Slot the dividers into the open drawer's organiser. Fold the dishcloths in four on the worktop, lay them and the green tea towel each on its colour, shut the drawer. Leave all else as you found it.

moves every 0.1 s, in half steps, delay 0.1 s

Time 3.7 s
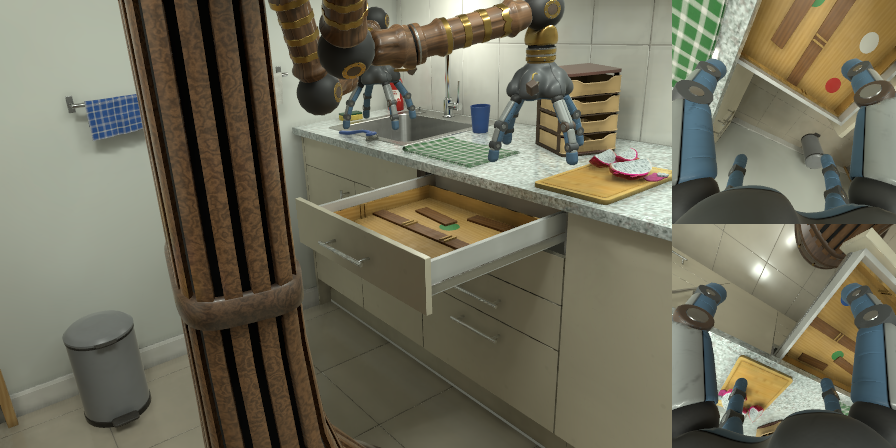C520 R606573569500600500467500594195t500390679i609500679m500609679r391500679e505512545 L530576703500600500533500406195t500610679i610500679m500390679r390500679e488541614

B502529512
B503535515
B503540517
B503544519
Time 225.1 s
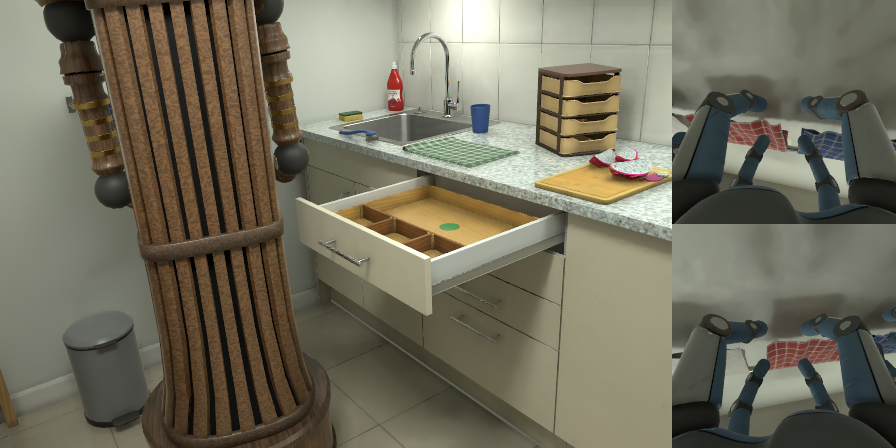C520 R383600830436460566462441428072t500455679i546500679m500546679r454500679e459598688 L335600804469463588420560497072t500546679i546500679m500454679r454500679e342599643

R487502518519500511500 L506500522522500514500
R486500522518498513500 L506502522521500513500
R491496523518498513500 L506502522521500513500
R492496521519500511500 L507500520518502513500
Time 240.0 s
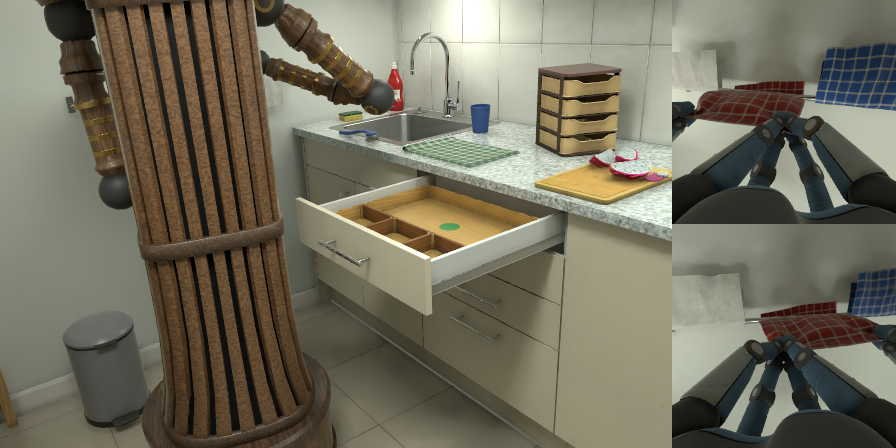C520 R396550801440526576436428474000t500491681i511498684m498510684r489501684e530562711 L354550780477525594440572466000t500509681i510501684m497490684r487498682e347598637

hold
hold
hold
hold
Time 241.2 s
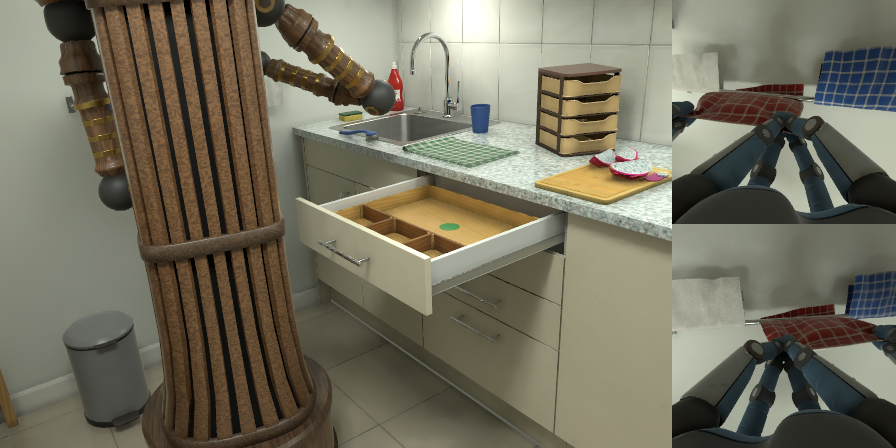C520 R398550794440526576436428474000t500491681i511498684m498510684r489501684e533562703 L356551774477526594440572465000t500509681i510501684m497490684r487498682e349598629

R503492485500500500500 B460500500
B473500500
B490500499
B499499493
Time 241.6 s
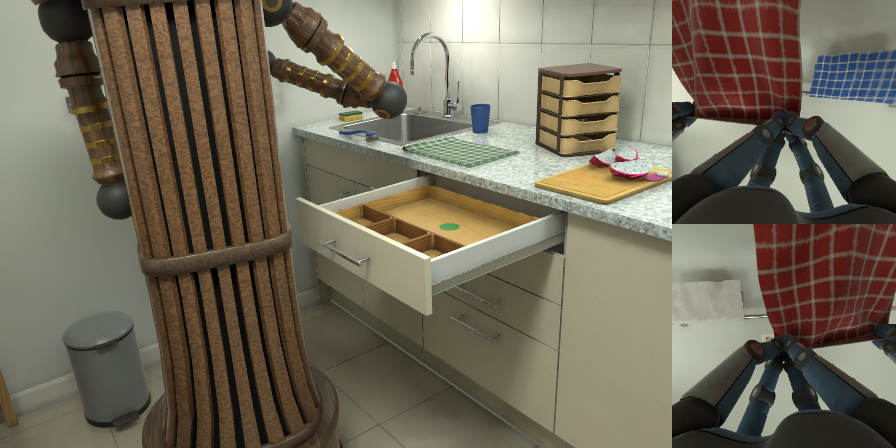C520 R403548778440525576436428474000t500491681i511498684m498510684r489501684e537562691 L361549758477525594440573466000t500509681i510501684m497490684r487498682e353598617

B499497483
B494496471
B489494461
B484493452
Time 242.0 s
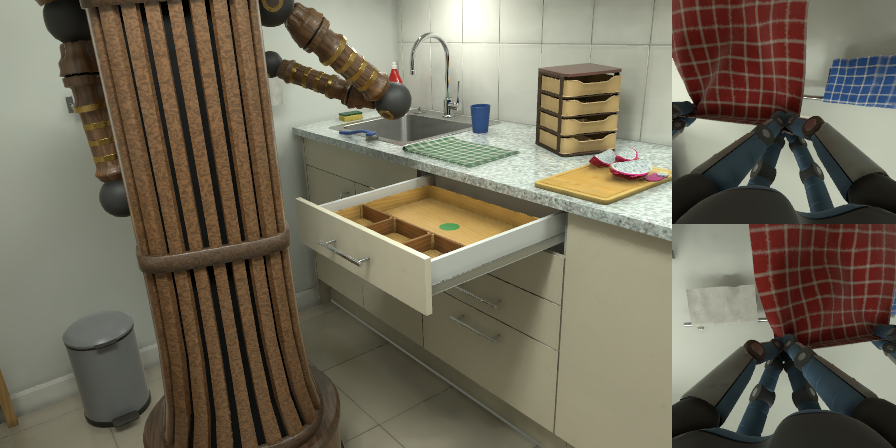C520 R414550781446526580434428479000t500491681i511498684m498510684r489501684e541562685 L370551764483526595438572470000t500509681i510501684m497490684r487498682e354598620

B482492443
B481491436
B480490431
B479490426
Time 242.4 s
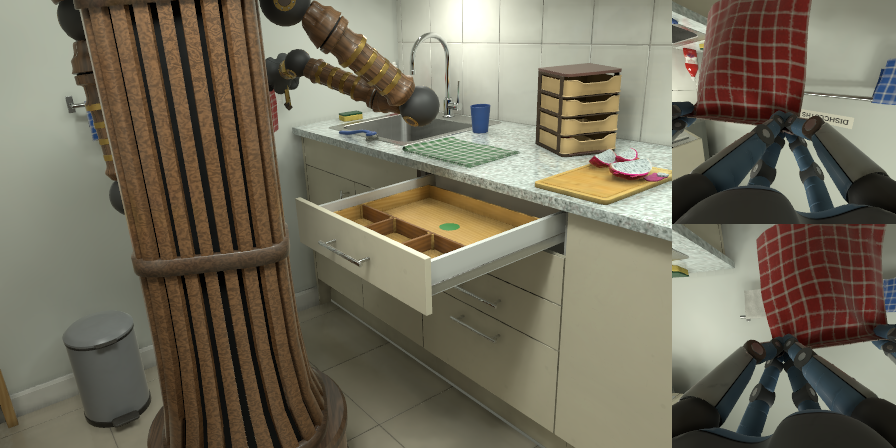C520 R448550769461526588431428491000t500491681i511498684m498510684r489501684e555561655 L402550760501525597434572481000t500509681i510501684m497490684r487498682e359598622

B479490423
L498496493 B478490422
B478490422
B478490424
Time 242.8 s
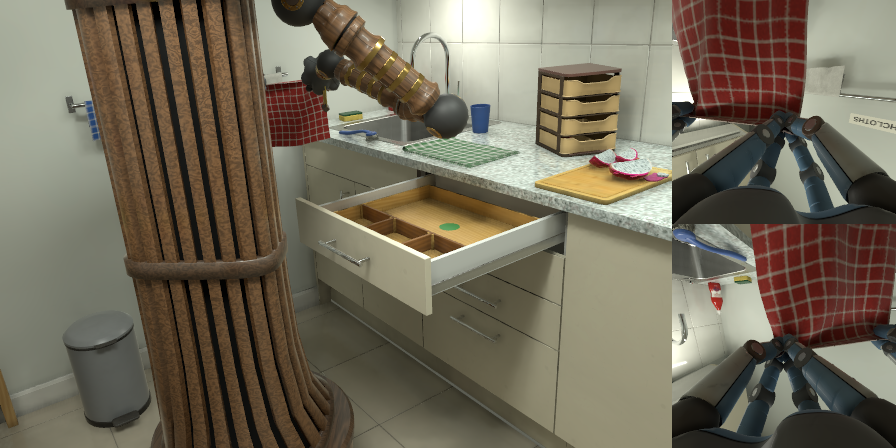C520 R492550745485526595431428509000t500491681i511498684m498510684r489501684e566561601 L446550748526525593431572499000t500509681i510501684m497490684r487498682e369598626

B479490428
B481491433
B483492439
B485492446
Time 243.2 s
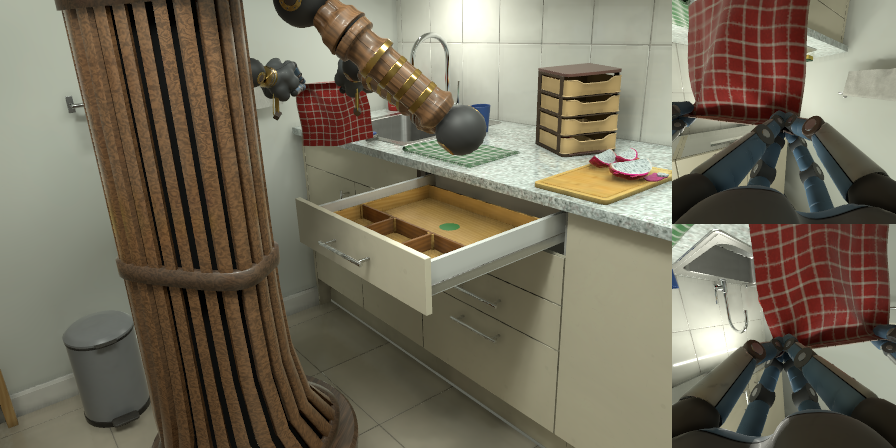C520 R519550720503526597434428521000t500491681i511498684m498510684r489501684e565561570 L473550732543525587432572512000t500509681i510501684m497490684r487498682e375598627

B488493455
R497498500 L497498500500502500500 B491495465
L497500500 B493497476
B496498487
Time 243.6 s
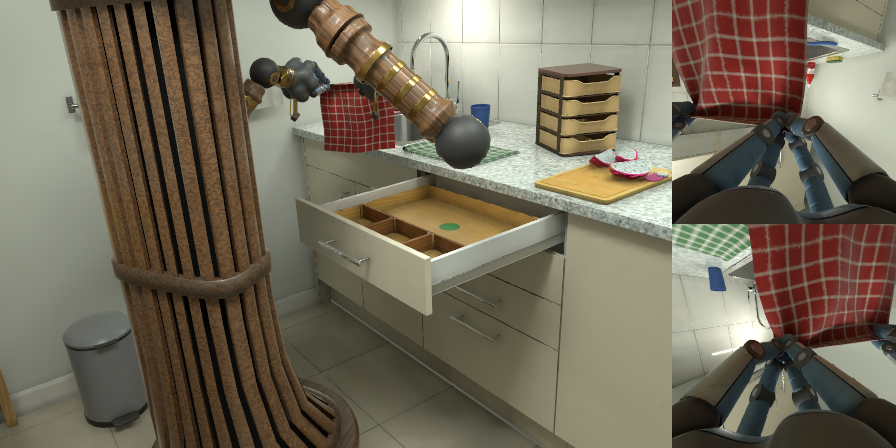C520 R534550702515526595437428529000t500491681i511498684m498510684r489501684e561561544 L491550719554525580434572521000t500509681i510501684m497490684r487498682e380598627

B499498493
B503493487
B507485473
B510476459
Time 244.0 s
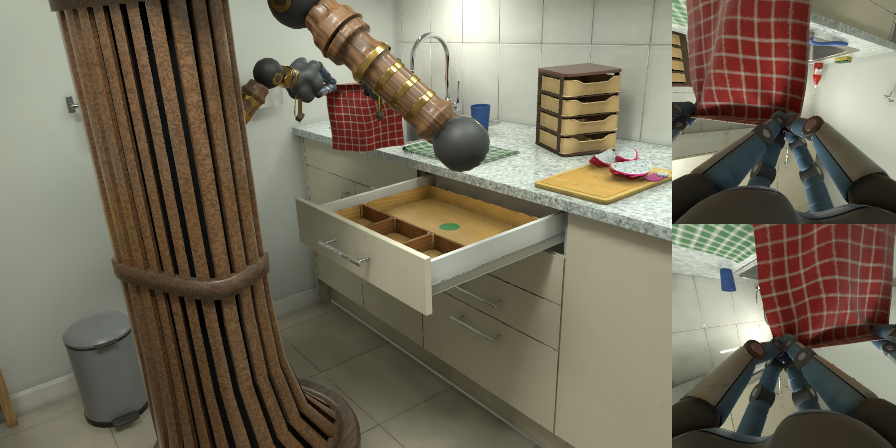C520 R540549697519526595438428532000t500491681i511498684m498510684r489501684e560561538 L497550716557525578435573524000t500509681i510501684m497490684r487498682e383598627

B511469447
B513464438
B514461432
B514460429
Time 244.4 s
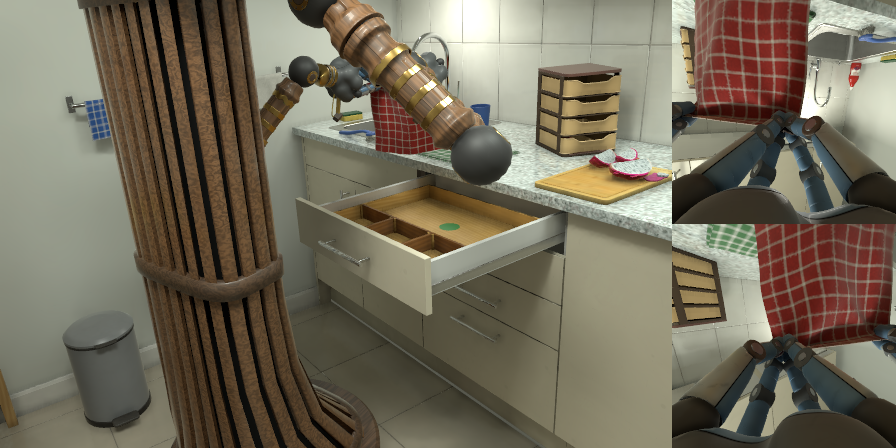C520 R572550672535526590445428542000t500491681i511498684m498510684r489501684e563561514 L533550698570526567440572535000t500509681i510501684m498490684r487498682e402598630

B513461430
B513464435
B512469444
B509475455
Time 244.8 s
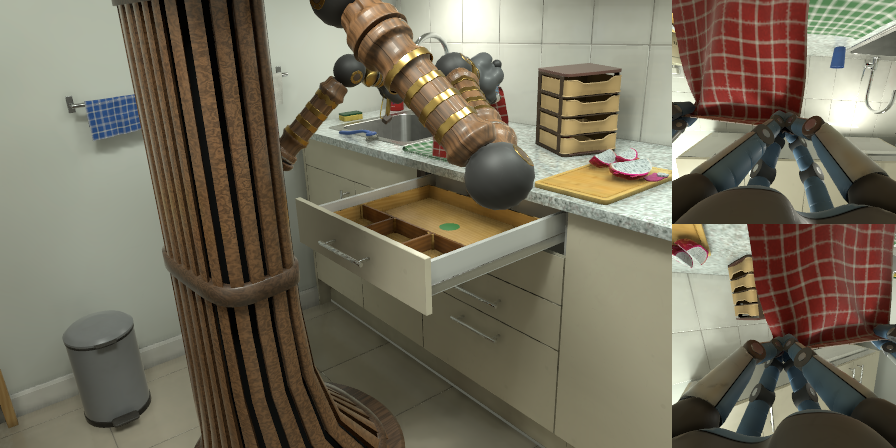C520 R605550631554526580456428553000t500491681i511498684m498510684r489501684e561561476 L573550665583526550449572547000t500509681i510501684m498490684r487498682e434598628

B507483468
B504491482
hold
hold
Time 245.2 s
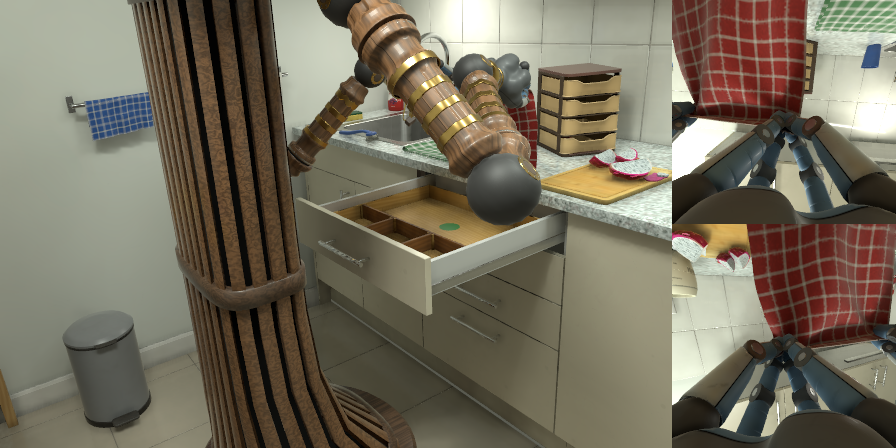C520 R613550618559526577459428556000t500491681i511498684m498510684r489501684e559561467 L583550654586526545452572550000t500509681i510501684m498490684r487498682e441598626

hold
hold
hold
L500498497
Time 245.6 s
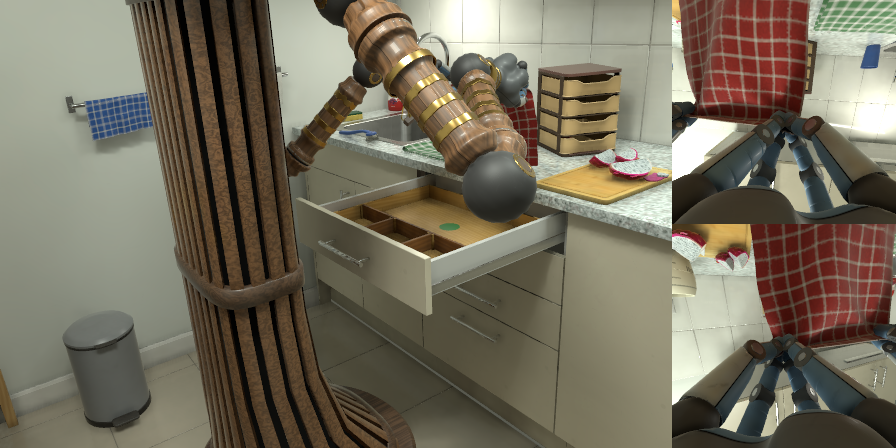C520 R612550619559526576459428556000t500491681i511498684m498510684r489501684e559561467 L582550655586525545452572550000t500509681i510501684m498490684r487498682e441598627

hold
hold
hold
hold
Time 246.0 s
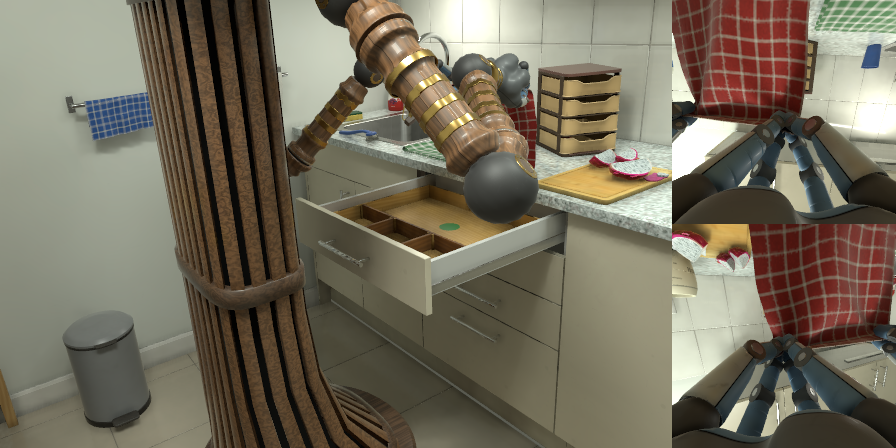C520 R612550619559526576459428556000t500491681i511498684m498510684r489501684e559561467 L582550655586526545452572550000t500509681i510501684m498490684r487498682e442598627

hold
hold
hold
hold
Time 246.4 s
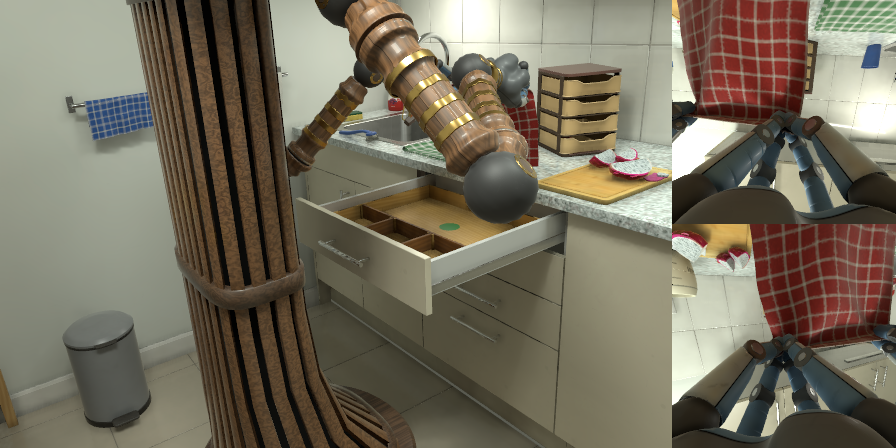C520 R612550619559526576459428556000t500491681i511498684m498510684r489501684e559561467 L582550655586526545452572550000t500509681i510501684m498490684r487498682e442598627

hold
hold
hold
hold
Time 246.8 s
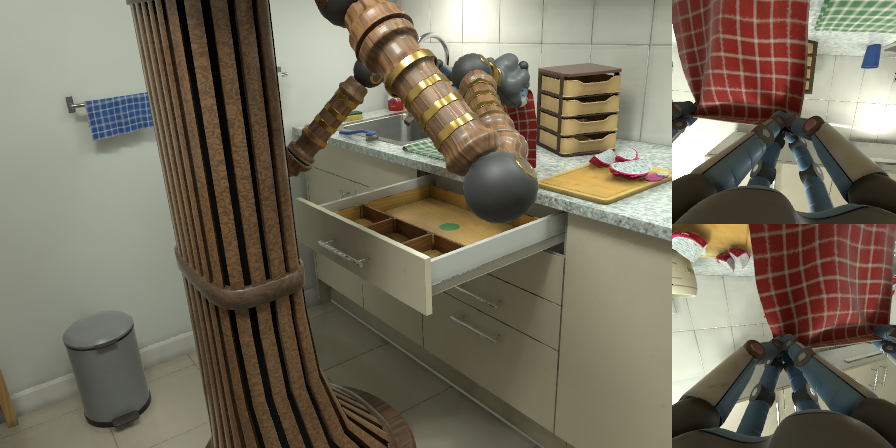C520 R612550619559526576459428556000t500491681i511498684m498510684r489501684e559561467 L582550655586526545452572550000t500509681i510501684m498490684r487498682e442598627

hold
hold
hold
hold
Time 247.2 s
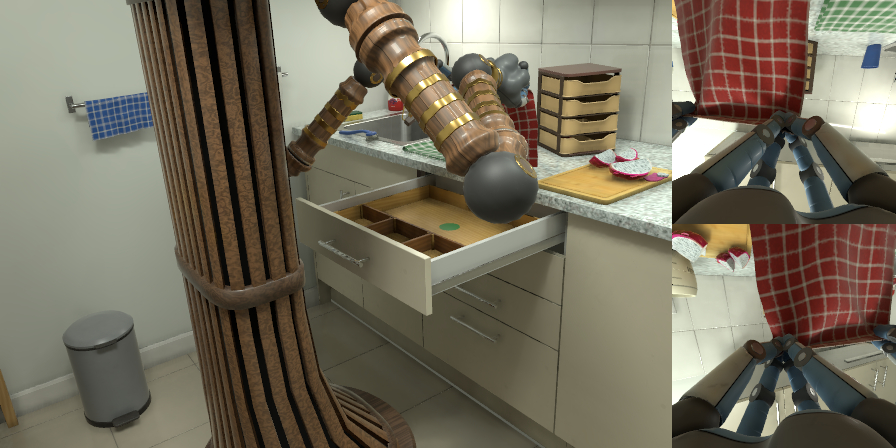C520 R612550619559526576459428556000t500491681i511498684m498510684r489501684e559561467 L582550655586526545452572550000t500509681i510501684m498490684r487498682e442598627

hold
Re481520509
Re463538517
Re456544522
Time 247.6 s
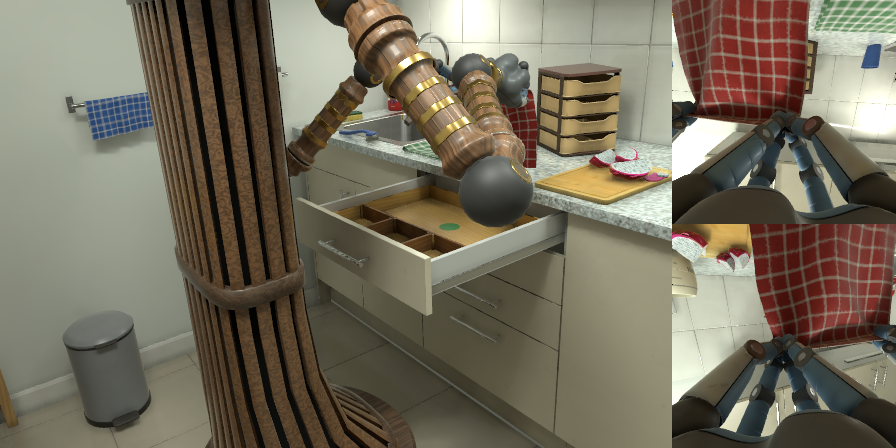C520 R612550619559526576459428556000t500491681i511498684m498510684r489501684e557563467 L582550655586526545452572550000t500509681i510501684m498490684r487498682e442598627

Re458542524
Re459540525
Re458538526
Re458538531
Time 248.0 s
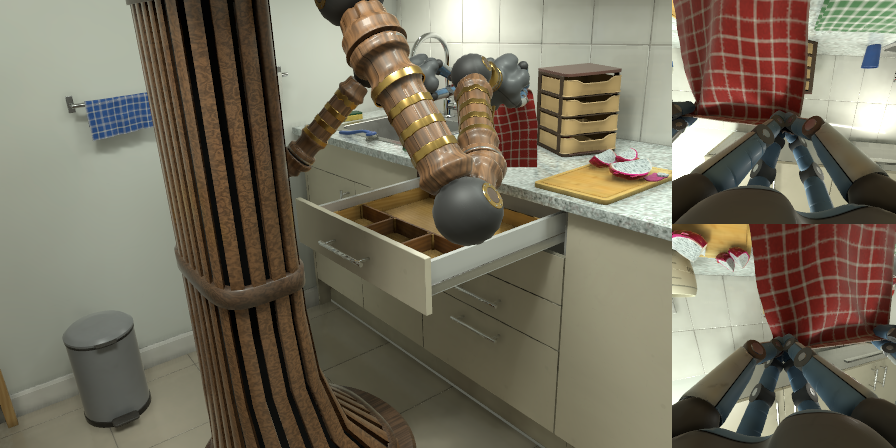C520 R612550619559526576459428556000t500491681i511498684m498510684r489501684e548572473 L582550655586526545452572550000t500509681i510501684m498490684r487498682e442598627

Re458536531
Re459536532
Re460534535
Re458532536
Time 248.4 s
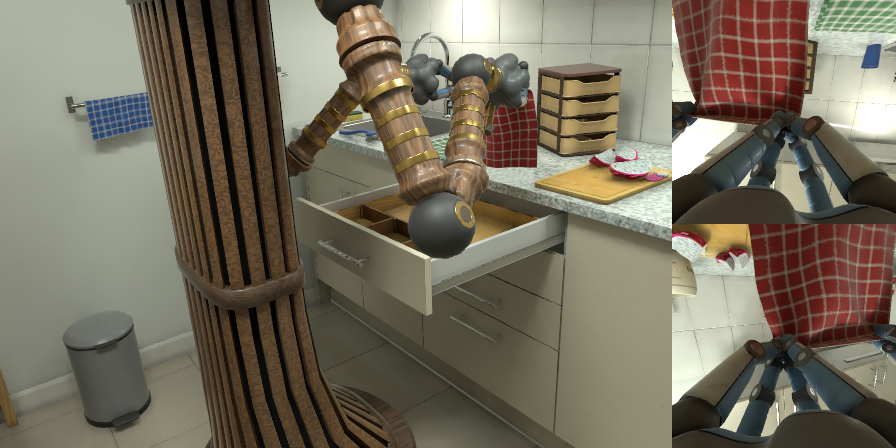C520 R612550619559526577459428556000t500491681i511498684m498510684r489501684e539580479 L582550655586526545452572550000t500509681i510501684m498490684r487498682e442598627

R497498500e460530538
Re462528539
Re462528542
Re462526542
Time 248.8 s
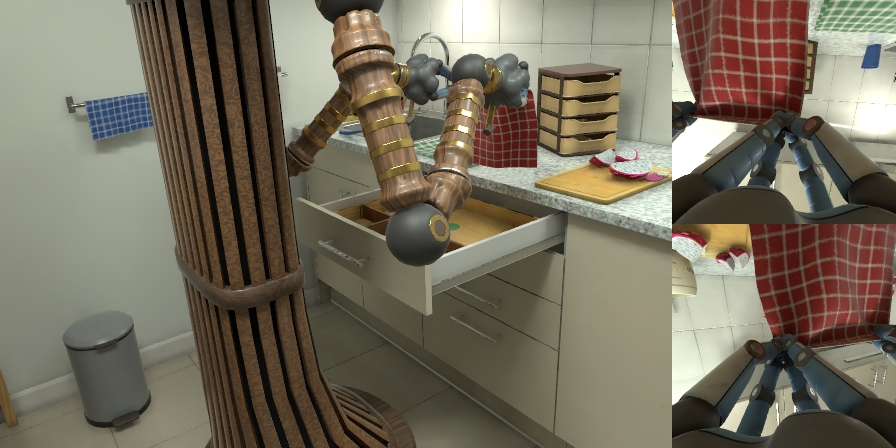C520 R612550619559526577459428556000t500491681i511498684m498510684r489501684e530586487 L582550655586526545452572550000t500509681i510501684m498490684r487498682e442598627

Re465522541
Re468520541
R496500502499500502500e474518538
R498500503498502503500e489512532 L499500504499500502500
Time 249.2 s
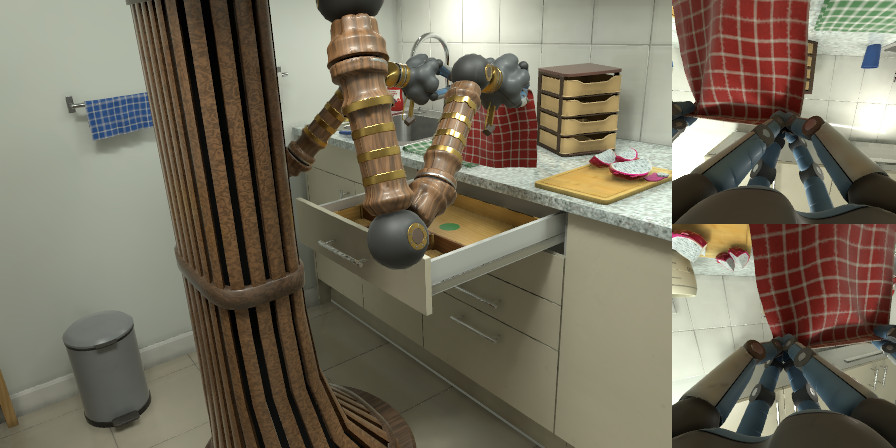C520 R612550619559526576459428556000t500491681i511498684m498510684r489501684e522591496 L582550655586526545452572550000t500509681i510501684m498490684r487498682e442598627

R500500507496502505500e500512537 L503502510496502505500
R502502514494504508500e504516555 L507504518494504508500
R504504518492504511500e506520576 L508504523492504511500
R506504519489506512500e500520594 L508504526491504513500
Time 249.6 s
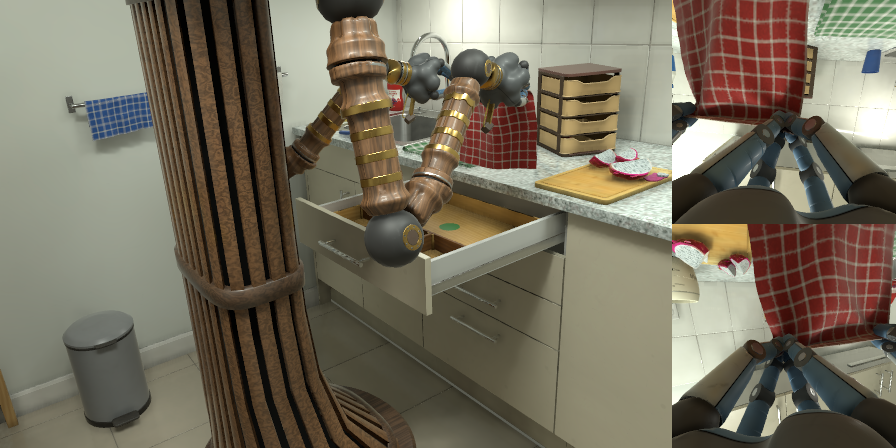C520 R613551621559531574464428559000t500491681i511498684m498510684r489501684e521594504 L584551657585531542450572549000t500509681i510501684m498490684r487498682e445599629

R505506521489506512500e494520610 L511504525489506515500
R503506520489506515500e486516624 L511506525489506515500
R503508520489506515500e477510637 L511506525489506515500
R503508520489506515500 L511504525489506515500
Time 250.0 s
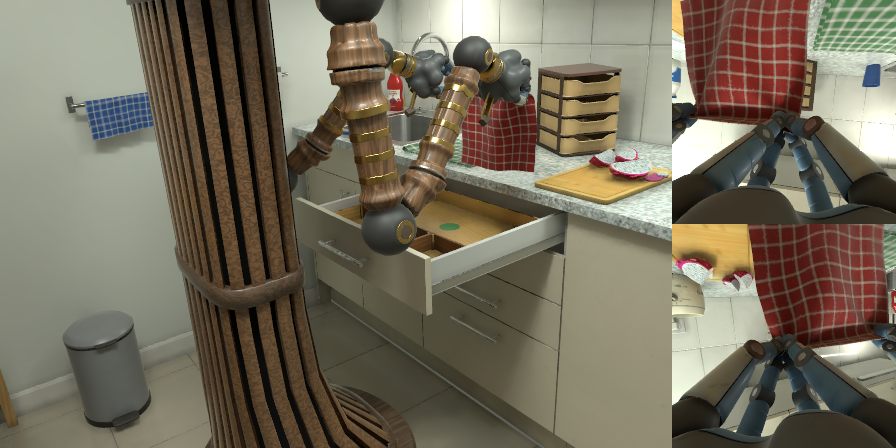C520 R615553626558544569474429566000t500492681i511498684m498510684r489501684e519598533 L587553663583544535444569545000t500509681i510501684m498490684r487497682e458598638

R503506520488506513500 L511506525489506515500
R503506520488506513500 L511506525489504515500
R505506521489506515500 L512506524489504515500
R506506519489506515500 L512506524489506515500
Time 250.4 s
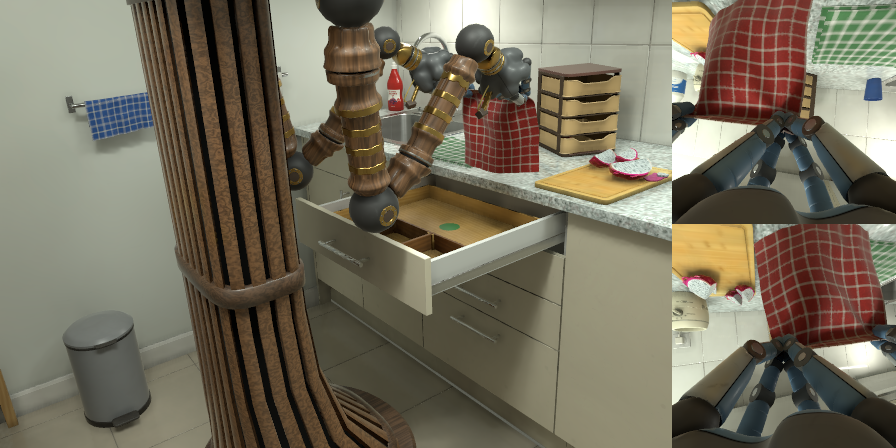C520 R616555630555554564483432572000t500492681i511498684m498510684r489501684e515597555 L590555668579554530439567542000t500509681i510501684m498490684r487497682e466597644

R504504518489506515500 L512506524491506513500
R505504516491506513500 L510504520491504513500
R503502512491504508500 L508504516492504511500
R502502507494504505500 L505502511495504506500
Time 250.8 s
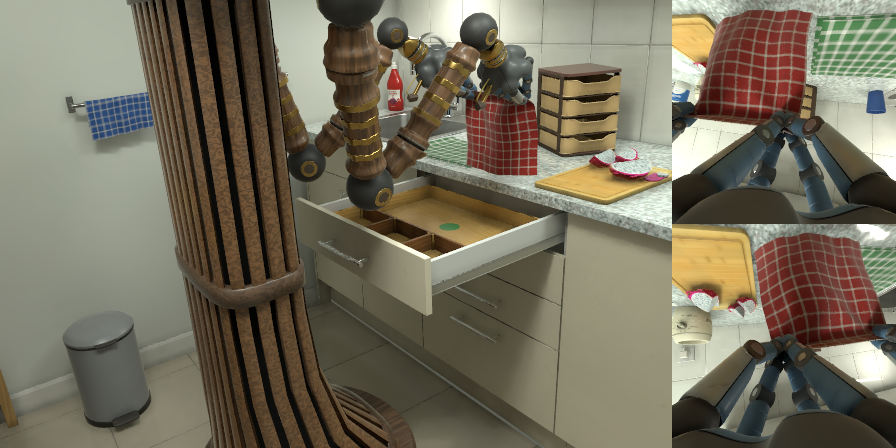C520 R618557634552563558492436577000t500492681i511498684m498510684r489501684e514591575 L593557673574563523434563540000t500509681i510501684m497490684r487497682e474594653

R500500503496502505500 L501500506498502503500
L500498500499500502500
hold
hold
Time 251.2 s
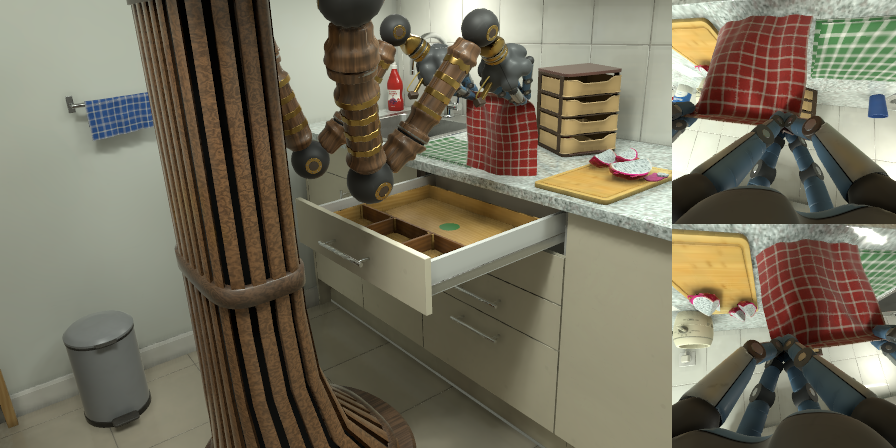C520 R618557635551566556494438578000t500492681i511498684m498510684r489501684e515589580 L593557674573565521433563539000t500509681i510501684m497490684r487497682e477593656

hold
hold
hold
R498500496 L498498496
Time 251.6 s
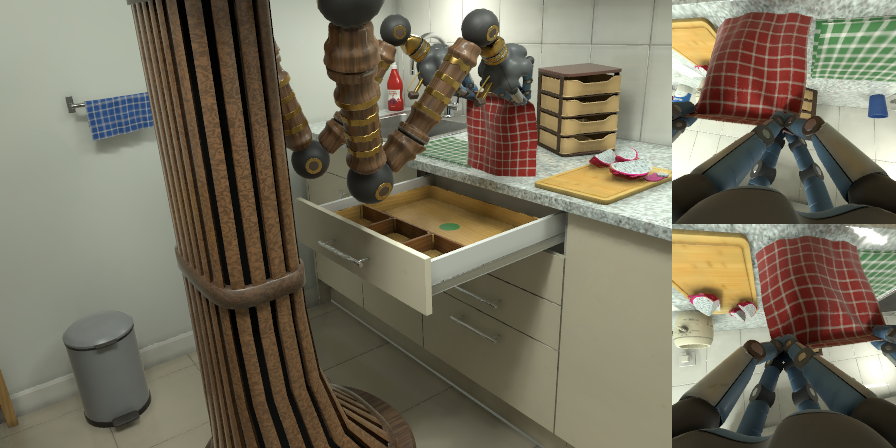C520 R618557635551566556494438578000t500492681i511498684m498510684r489501684e515589580 L593557674573565521433563539000t500509681i510501684m497490684r487497682e477593656

hold
R500500497 L500498497
hold
hold
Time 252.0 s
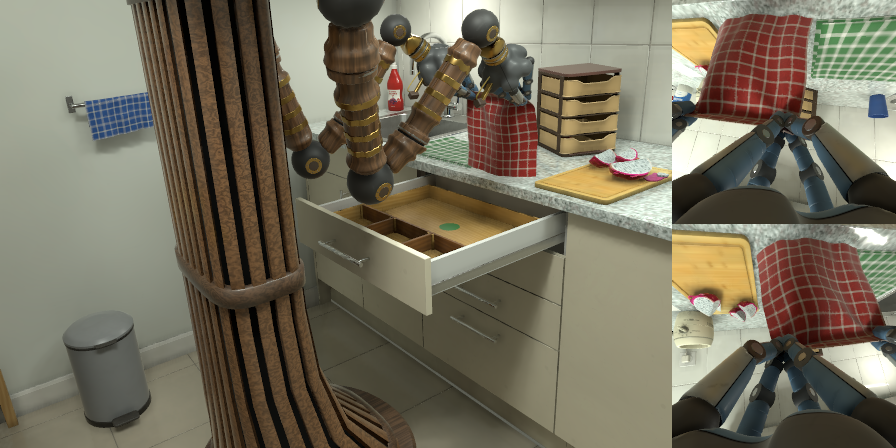C520 R618558634551566556494438578000t500492681i511498684m498510684r489501684e515589580 L594557674573565521433563539000t500509681i510501684m497490684r487497682e477593656

hold
hold
hold
hold
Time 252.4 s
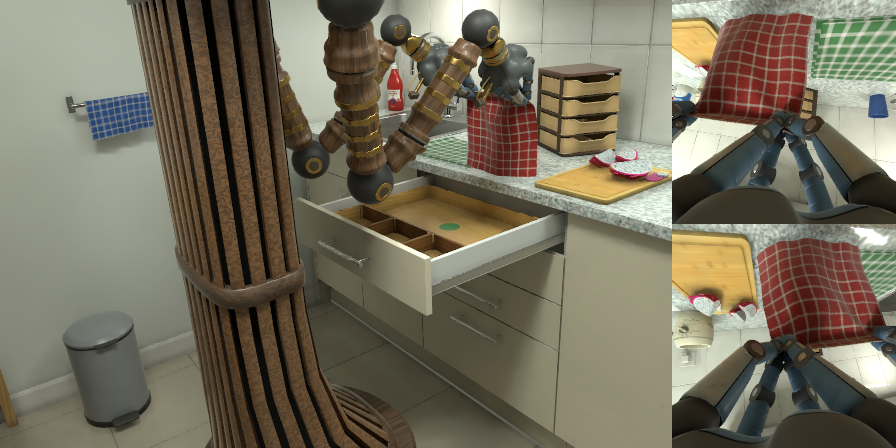C520 R618557634551566556494438578000t500492681i511498684m498510684r489501684e515589580 L594557674573565521433563539000t500509681i510501684m497490684r487497682e477593656

hold
hold
hold
hold
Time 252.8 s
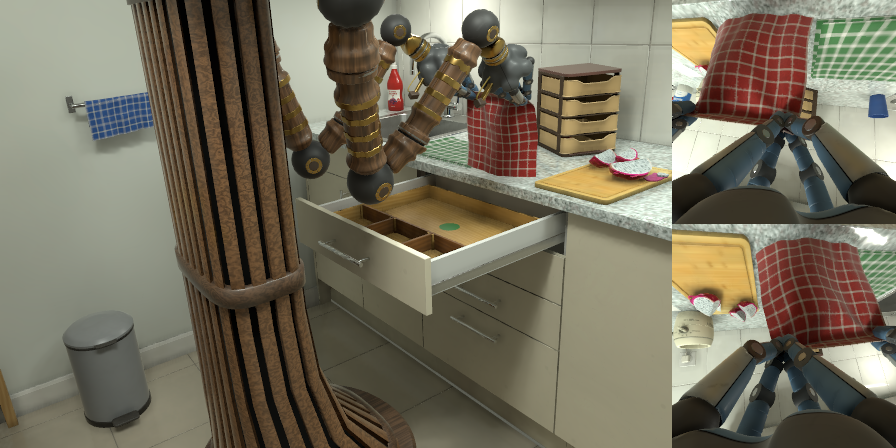C520 R618557634551566556494438578000t500492681i511498684m498510684r489501684e515589580 L594557674573565521433563539000t500509681i510501684m497490684r487497682e477593656

hold
hold
hold
hold
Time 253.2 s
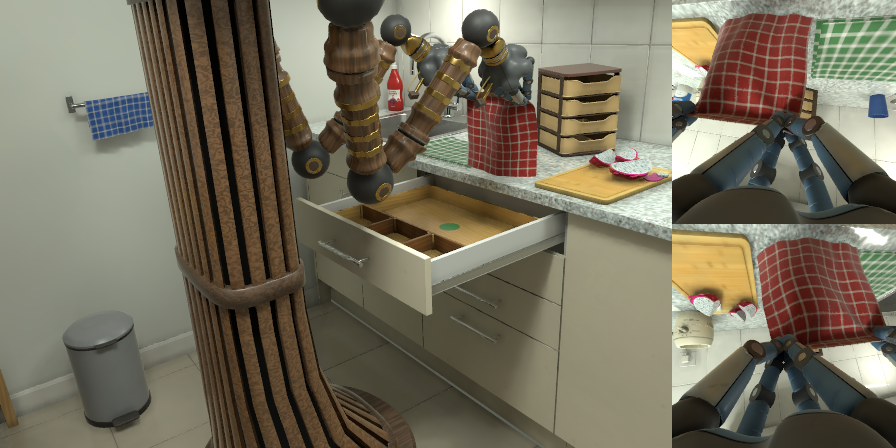C520 R618557634551566556494438578000t500492681i511498684m498510684r489501684e515589580 L593557674573565521433563539000t500509681i510501684m497490684r487497682e477593656

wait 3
R500500497 L500500497
R501502498 L501502498499500502500
R504506501499500502500 L503506502
R508510503 L508510506499500502500
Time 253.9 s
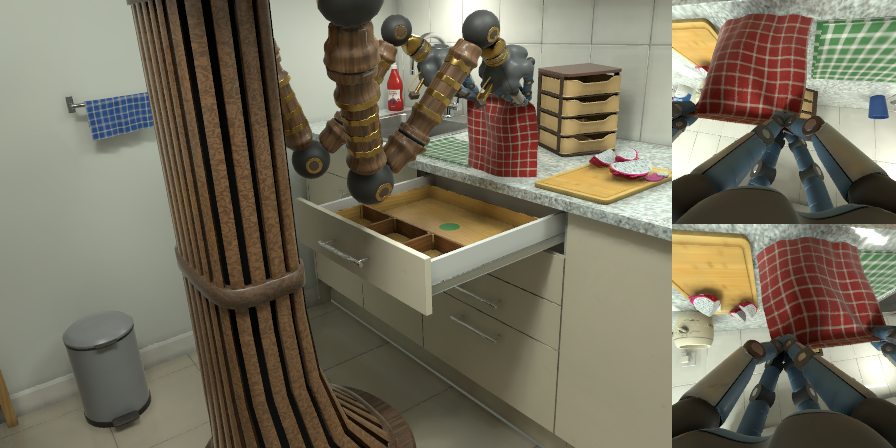C520 R619558634551566556494438578000t500492681i511498684m498510684r489501684e515589579 L594558674573566520432562539000t500509681i510501684m497490684r487497682e478593656

R511514505498500503500e499494514 L512516507498500503500
R514518508496500505500e501492518 L514520508498500506500
R517522510496502505500e505492516 L516522509498500506500
R520524510496502505500e507494515 L517524510496500505500
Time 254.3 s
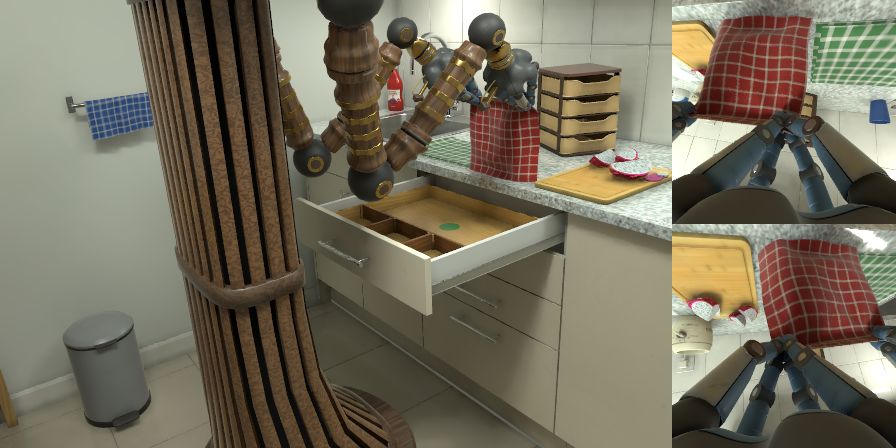C520 R622563636549569554497440580000t500492681i511498684m498510684r489501684e516588582 L598563676570569519430560538000t500509681i510501684m497490684r487497682e479592657

R519522511498500503500e508492516 L519522511496500505500
R519522511498500503500 L521522513
R521522513498500503500 L521522513498502503500
R521522513499500504500 L521522513498502503500
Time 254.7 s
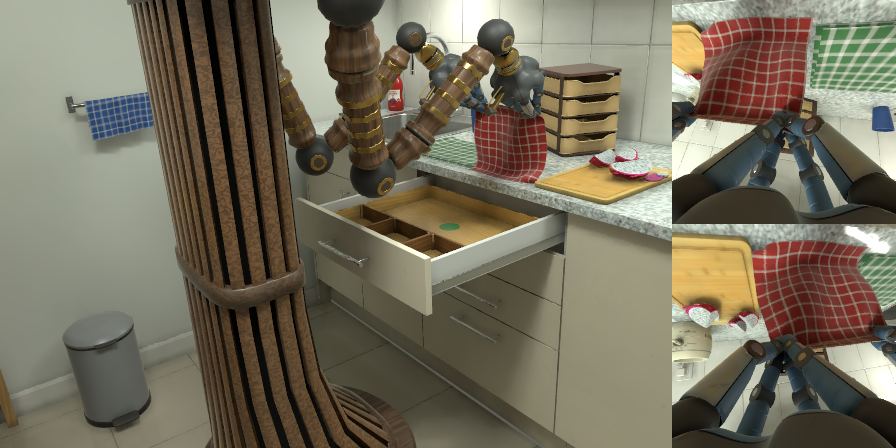C520 R626568639547571553498441581000t500492681i511498684m498510684r489501684e517587584 L602568679568571518429559537000t500509681i510501684m497490684r487497682e480591658

R521522513498500506500 L521522513498500503500
R521522513 L521522513498500503500
R521522513498500503500 L521522513498500503500
R519522511498500503500 L521522513498500503500
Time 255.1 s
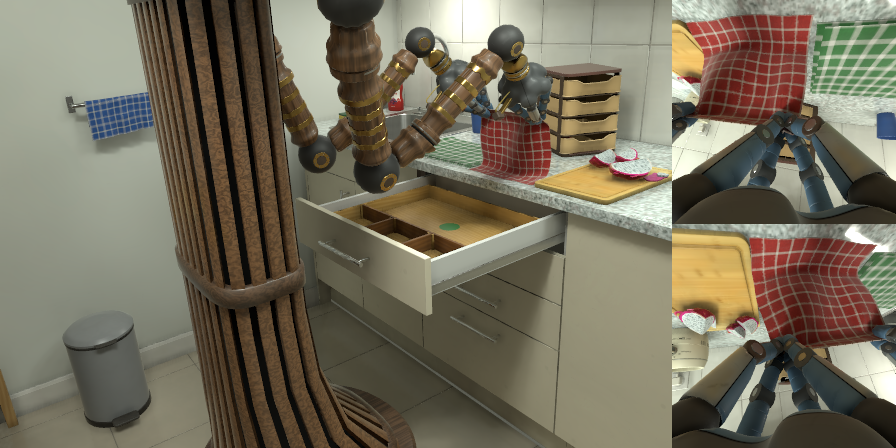C520 R631573642544573552500442581000t500492681i511498684m498510684r489501684e519585587 L607573682566573516427558536000t500509681i510501684m497490684r487497682e482590660

R520522510498500503500 L519522511498500503500
R520524510498500503500e509488519 L519522511498500503500
R521524513498502503500 L519524511498500503500
R521524513498502503500 L519524511498500503500
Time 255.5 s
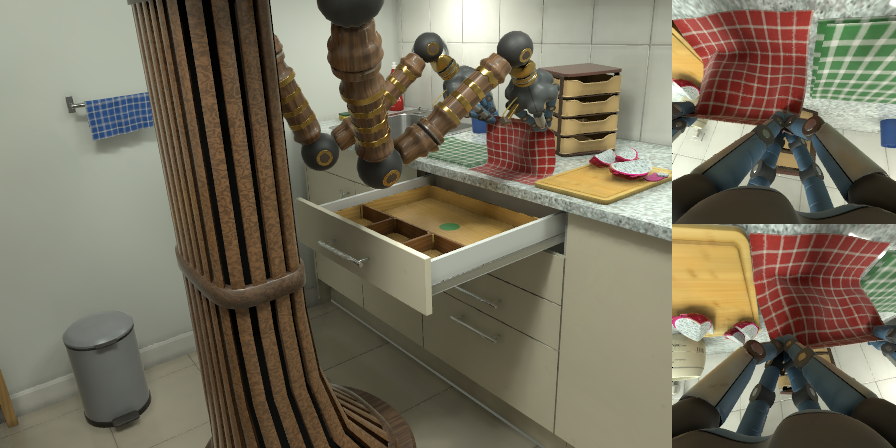C520 R636579645542575551502443582000t500492681i511498684m498510684r489501684e521583590 L612579685564575515425557535000t500509681i510501684m497490684r487497682e484589662

R519524511498500503500 L519524511498500503500
R519524511498500503500 L521522513499500504500
R519522511 L519524511499500504500
R520522510498500503500 L519524511498500503500
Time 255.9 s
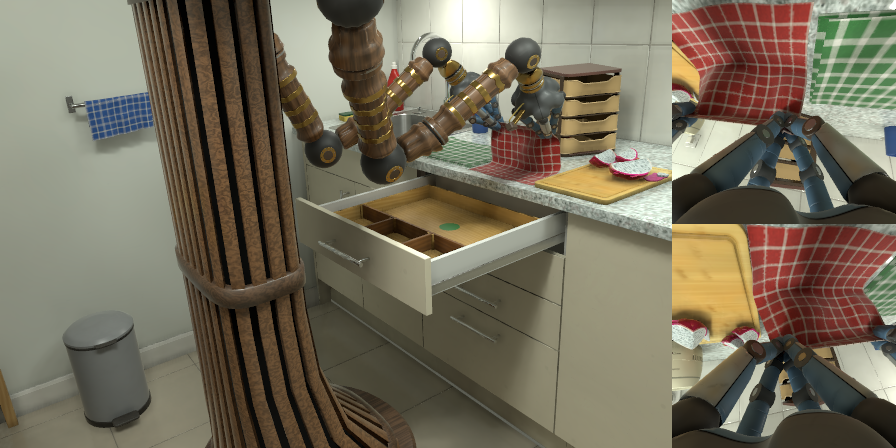C520 R641584648540577549503445583000t500492681i511498684m498510684r489501684e524581592 L616584688562578514424555534000t500508681i510501684m497490684r487497682e487588664

R519524511498500503500 L519524511
R519524511498500503500 L519522511499500502500
R516522509 L517522510498500503500
R514518508499500502500 L516518509
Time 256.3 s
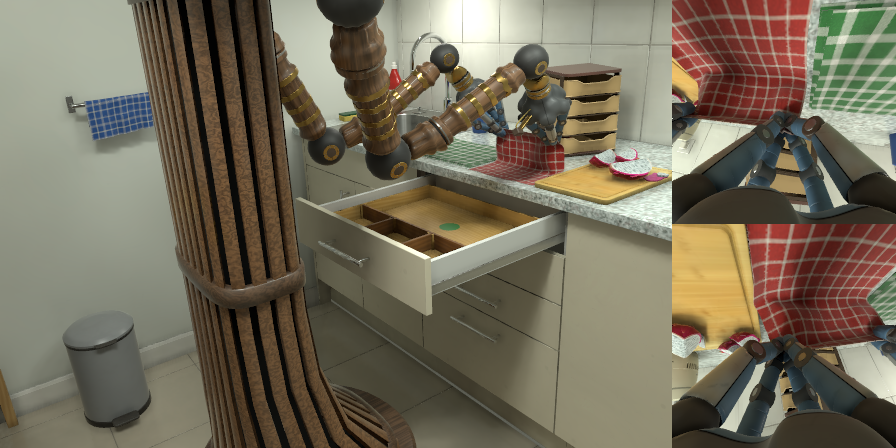C520 R646590651538579548504447584000t500492681i511498684m498510684r489501684e527580594 L621590691560579513422554534000t500508681i510501684m497490684r487497682e489586665

R511514505499500502500 L510514507499500502500
R508510503e508490513 L506512505
R505508504499500502500 L505506504499500502500
R502504501 L502502501
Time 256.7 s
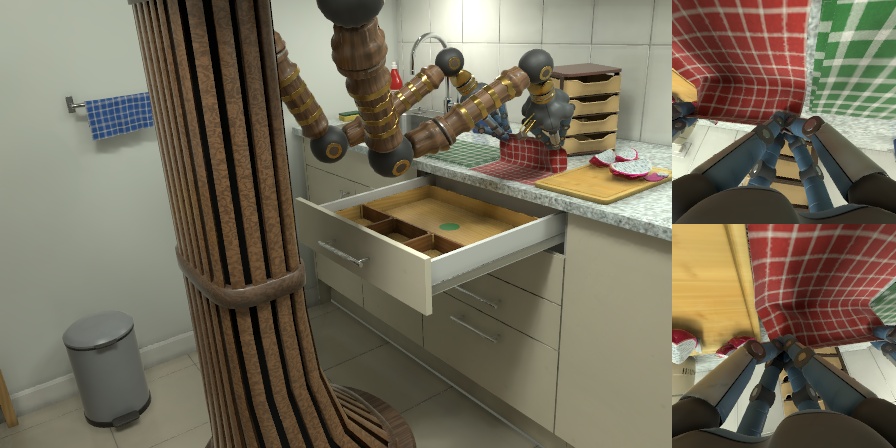C520 R648594653537580547505447585000t500492681i511498684m498510684r489501684e529578596 L624594693559580511422553533000t500508681i510501684m497490684r487497682e491585667

L500500500
hold
hold
R497498498 L495498496
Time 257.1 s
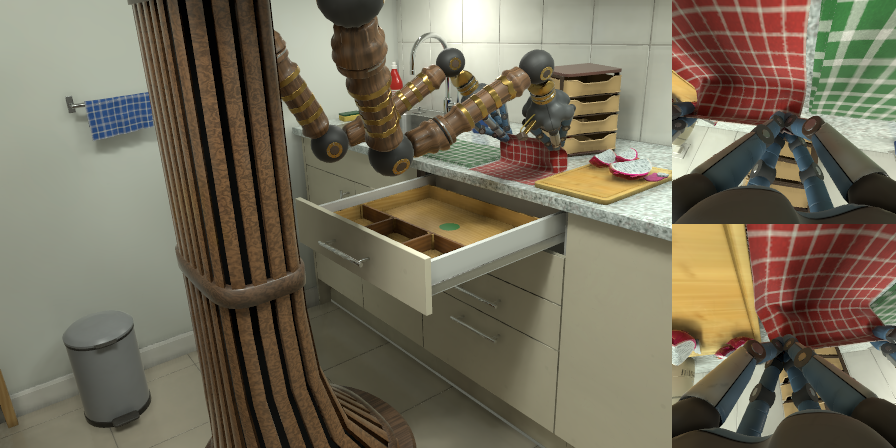C520 R648594653537580547505448585000t500492681i511498684m498510684r489501684e529578596 L624594693558580511421553533000t500508681i510501684m497490684r487497682e491585667

R494500495 L494498495
R489502492 L490500493
R487502488 L485502489
R483502485 L481504486
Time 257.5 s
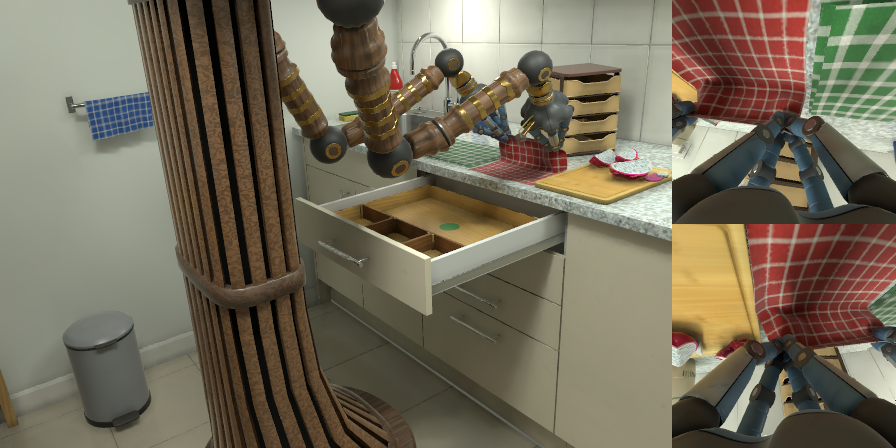C520 R647595652537580547505448585000t500492681i511498684m498510684r489501684e528579595 L622594692559580511422553533000t500508681i510501684m497490684r487497682e490585666

R479504485502502501500 L477504483
R475508484 L477504483
R477508483 L477508483503500500500
R477510483 L477508483
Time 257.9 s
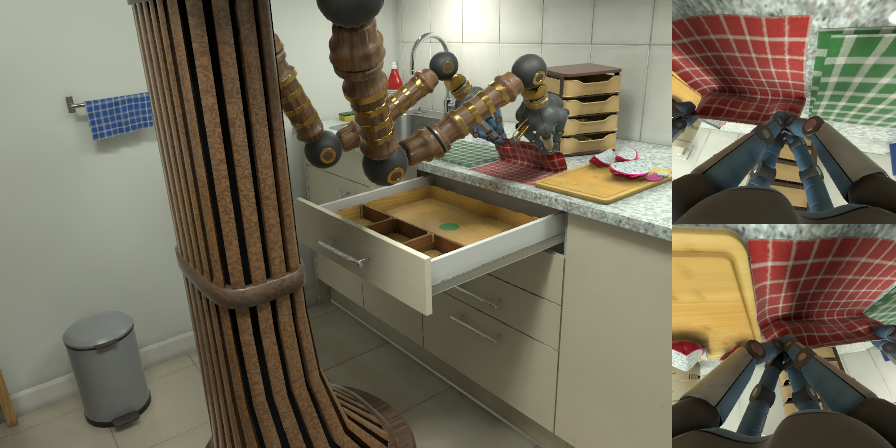C520 R642596649537580547506447585000t500492681i511498684m498510684r489501684e525582591 L618596689559580512422553533000t500508681i510501684m497490684r487497682e486588663

R479512485501500498500 L479512482501500498500
R480514483 L480512483
R479512485501498498500e483514475 L479514485501500498500
R479514485501500498500e485514474 L481514486
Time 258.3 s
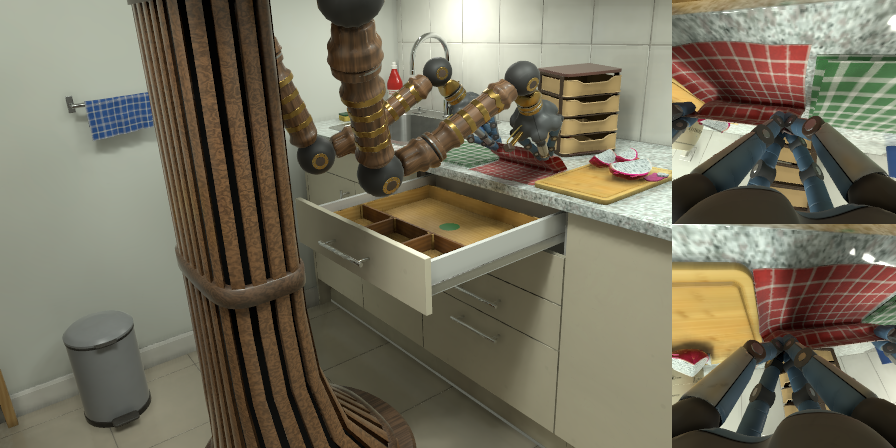C520 R638599645538579548505446584000t500492681i511498684m498510684r489501684e520587583 L613599685560579513422553534000t500508681i510501684m497490684r487497682e480591658

R479516485501500498500e485516469 L479516485501500498500
R481516486 L481516486502500497500
R481516486501500498500 L481516486
R479516487502500497500 L481516486502500497500
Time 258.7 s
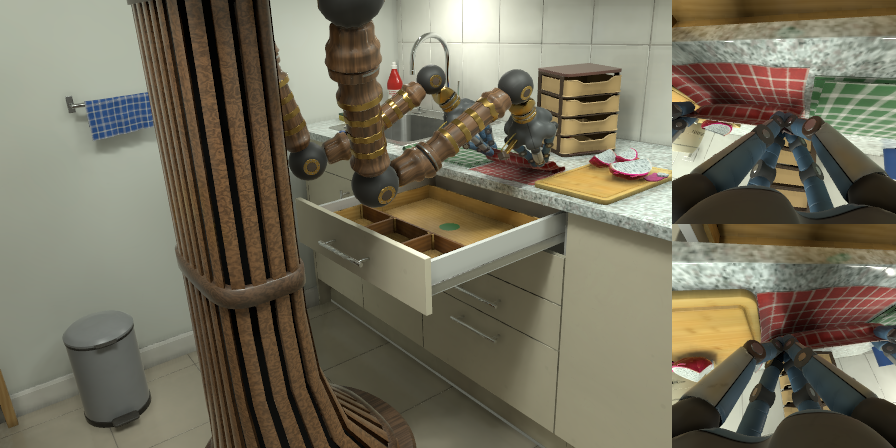C520 R634602643539578548504446584000t500492681i511498684m498510684r489501684e517590577 L609602683561578514423554534000t500508681i510501684m498490684r487497682e475593655

R481516486502500497500 L481516486
R481518486502500497500 L479516487502500497500r549503459
R481518489 L481516489502500497500
R485514489502498497500 L484516488502500497500
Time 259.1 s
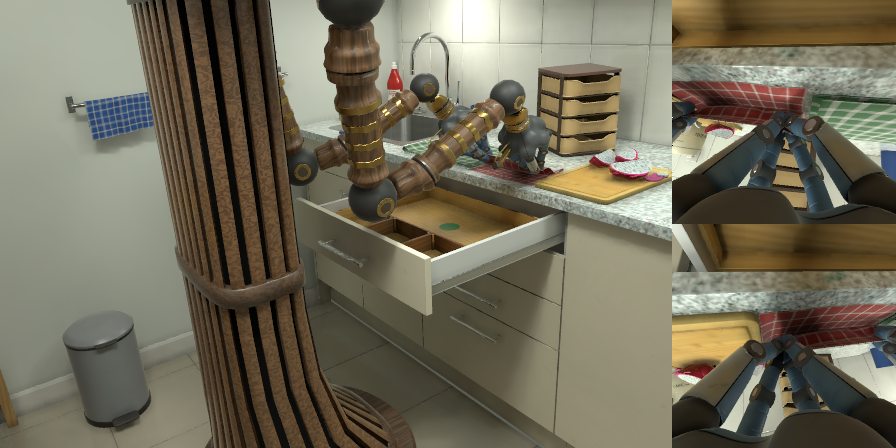C520 R630607640542576550503444583000t500492681i511498684m498510684r489501684e515595562 L605607680563576515425556535000t500509681i510501684m498490684r487497682e467596649

R487512491 L488512493
R490508493503500500500 L491508496501498498500
R494504495 L495504496
hold
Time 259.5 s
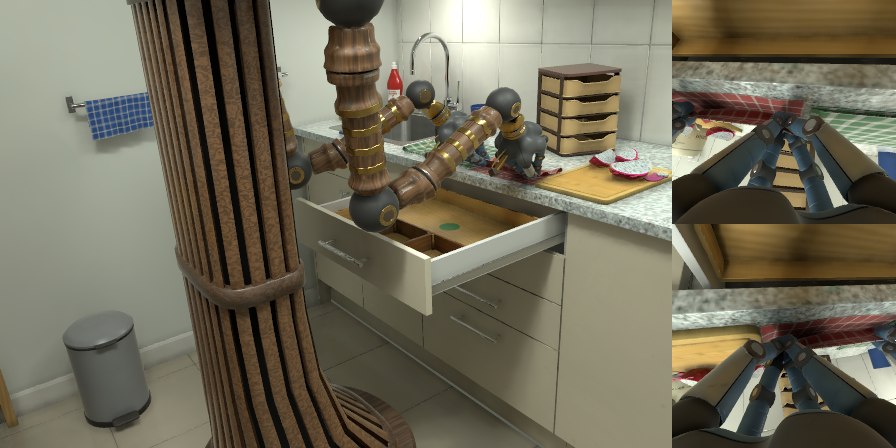C520 R628609639542575551502443582000t500492681i511498684m498510684r489501684e515597555 L603609679564575516425556535000t500509681i510501684m498490684r487497682e465597646

R498500499
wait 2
R497498498498500499500 L494498498
R495498496 L492500497498502499500
R494500495
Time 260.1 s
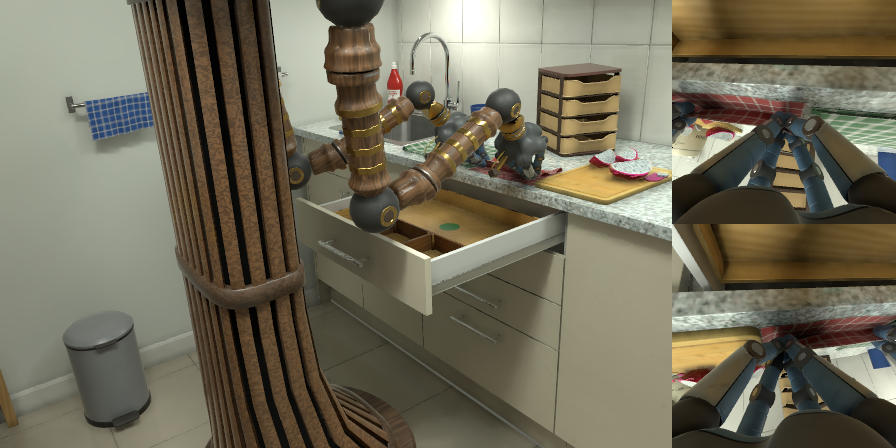C520 R628609639542575551502443582000t500492681i511498684m498510684r489501684e515597554 L603609679564575516425556535000t500509681i510501684m498490684r487497682e464597646

R494500495501500498500 L495500496
hold
hold
hold
